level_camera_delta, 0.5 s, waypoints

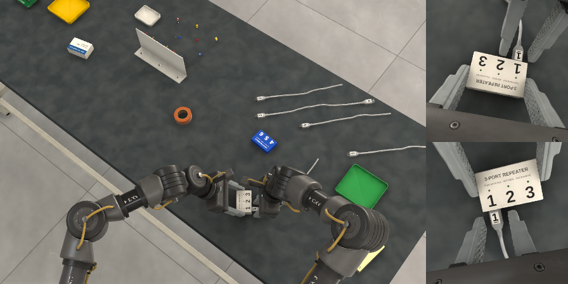R -2 1652 631, -34 94 1, 2 0 100, 30. L -55 1649 654, 65 76 -1, -1 0 -100, 69. Camera 1671, -7 89 46, 100 8 0

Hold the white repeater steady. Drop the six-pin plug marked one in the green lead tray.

R500500500500500500470 L500500499500500500490
